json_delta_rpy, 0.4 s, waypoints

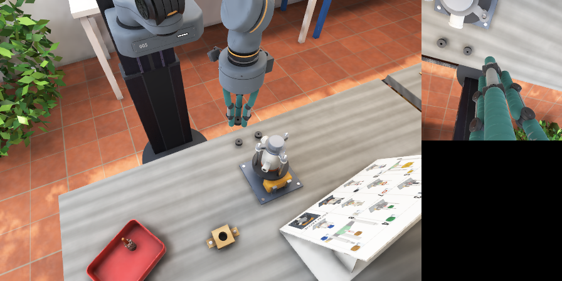R 507 134 1057, 0 0 -100, 88 -47 0, 23. Base. Camera 894 -88 1581, -55 20 -81, 39 92 -4

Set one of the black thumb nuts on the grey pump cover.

{"arm": {"position": {"x": 64.9, "y": 33.4, "z": 0.8}, "rotation": {"roll": -0.3, "pitch": -0.2, "yaw": 0.0}, "grip": 0.11}, "base": {"forward": 0.0, "left": -0.1, "turn_left": 0.0}}
